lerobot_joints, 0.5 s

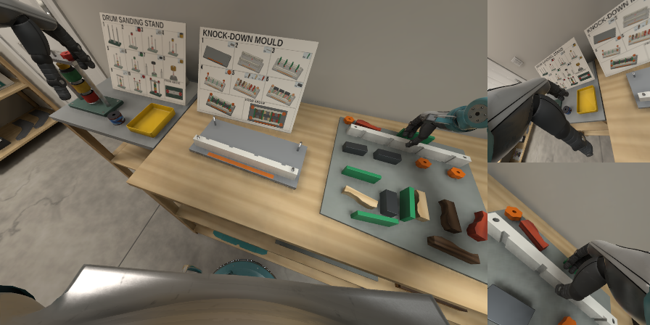R joints 57 64 -40 76 54 -61 28, 589 -536 877, 0 0 -100, 93 -36 0, 35, tips 15 22 124, 21 72 126, 4 72 125. L joints 79 62 -25 119 67 -115 49, 466 365 1121, 0 0 -100, -97 -25 0, 96, tips 15 12 123, 21 -106 124, 4 -106 125. Torso joints 249. Base. Camera 164 5 1292, 57 4 -82, 7 -100 0
{"right_j1.pos": 56.5, "right_j2.pos": 63.5, "right_j3.pos": -39.8, "right_j4.pos": 76.1, "right_j5.pos": 53.5, "right_j6.pos": -61.5, "right_j7.pos": 28.0, "right_grip.pos": 36, "right_thumb_x.pos": 15.0, "right_thumb_y.pos": 22.0, "right_thumb_z.pos": 124.4, "right_index_x.pos": 21.1, "right_index_y.pos": 71.8, "right_index_z.pos": 125.5, "right_middle_x.pos": 4.4, "right_middle_y.pos": 72.0, "right_middle_z.pos": 125.0, "left_j1.pos": 78.9, "left_j2.pos": 62.4, "left_j3.pos": -25.4, "left_j4.pos": 119.0, "left_j5.pos": 66.7, "left_j6.pos": -114.9, "left_j7.pos": 48.7, "left_grip.pos": 100, "left_thumb_x.pos": 15.2, "left_thumb_y.pos": 12.0, "left_thumb_z.pos": 123.1, "left_index_x.pos": 21.2, "left_index_y.pos": -105.7, "left_index_z.pos": 124.2, "left_middle_x.pos": 4.1, "left_middle_y.pos": -106.2, "left_middle_z.pos": 125.3, "t1.pos": 249.0, "forward.pos": 0.0, "left.pos": 0.0, "turn_left.pos": 0.0}

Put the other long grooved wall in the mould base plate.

{"right_j1.pos": 54.8, "right_j2.pos": 62.9, "right_j3.pos": -39.9, "right_j4.pos": 75.3, "right_j5.pos": 52.6, "right_j6.pos": -59.2, "right_j7.pos": 28.9, "right_grip.pos": 36, "right_thumb_x.pos": 15.1, "right_thumb_y.pos": 21.9, "right_thumb_z.pos": 124.4, "right_index_x.pos": 21.0, "right_index_y.pos": 72.0, "right_index_z.pos": 125.4, "right_middle_x.pos": 4.4, "right_middle_y.pos": 72.0, "right_middle_z.pos": 125.0, "left_j1.pos": 78.9, "left_j2.pos": 62.4, "left_j3.pos": -25.4, "left_j4.pos": 119.0, "left_j5.pos": 66.7, "left_j6.pos": -114.9, "left_j7.pos": 48.7, "left_grip.pos": 100, "left_thumb_x.pos": 15.1, "left_thumb_y.pos": 12.0, "left_thumb_z.pos": 123.1, "left_index_x.pos": 21.2, "left_index_y.pos": -105.7, "left_index_z.pos": 124.2, "left_middle_x.pos": 4.1, "left_middle_y.pos": -106.2, "left_middle_z.pos": 125.3, "t1.pos": 249.0, "forward.pos": -0.1, "left.pos": -0.2, "turn_left.pos": 0.0}
